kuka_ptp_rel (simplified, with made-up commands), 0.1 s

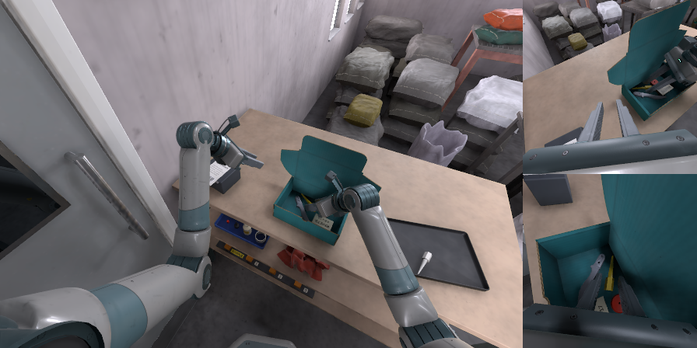R joints 18 14 -23 103 28 -79 -11, 633 -111 25, 43 34 -83, 62 -79 0, 38. L joints 26 -3 3 110 28 -103 -35, 668 108 189, 46 -50 -73, -73 -68 0, 30. Torso joints 856. Base. Camera 133 11 739, 66 10 -75, 14 -99 0

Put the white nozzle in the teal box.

R: PTP_REL {A1 1.00, A2 -0.15, A3 0.58, A4 2.12, A5 0.35, A6 -3.05, A7 0.81}
